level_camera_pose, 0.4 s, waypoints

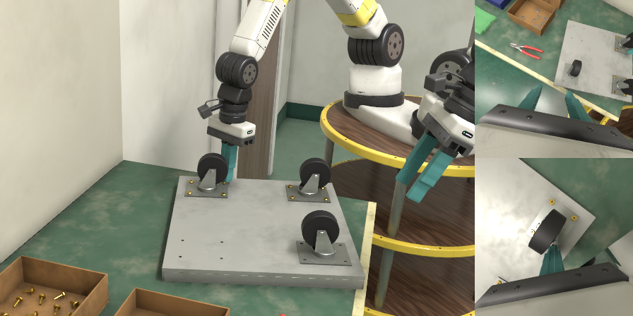R 8 604 1275, -4 100 -4, -75 0 66, 0. L 323 427 904, -41 91 -1, -2 0 100, 56. Camera 655, 2 40 92, 100 -6 0
R502651569496600496425500566000 L581607476459591499498500600056

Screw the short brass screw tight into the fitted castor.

R500651569501600495402500480000
